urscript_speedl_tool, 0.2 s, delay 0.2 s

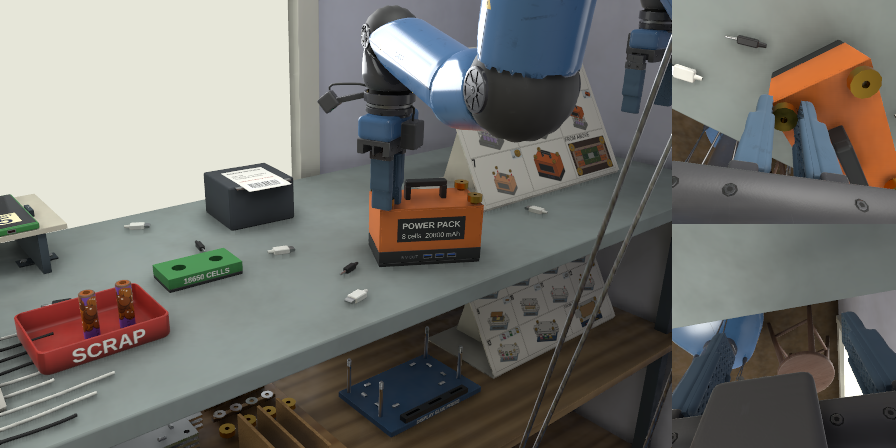R 541 229 1190, 0 100 0, 80 0 60, 94. L 72 314 923, 0 100 0, 49 0 87, 21. Base. Camera 417, 0 36 93, 100 0 0

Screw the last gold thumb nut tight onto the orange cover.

speedl(in_tool([0.000, 0.000, 0.000, 0.00, 0.00, 0.00]), a=5) # right
rq_move(0) # right
speedl(in_tool([0.004, -0.002, 0.000, -0.02, 0.02, 0.29]), a=5) # left
rq_move(224) # left
set_base([0.000, 0.000, 0.00])
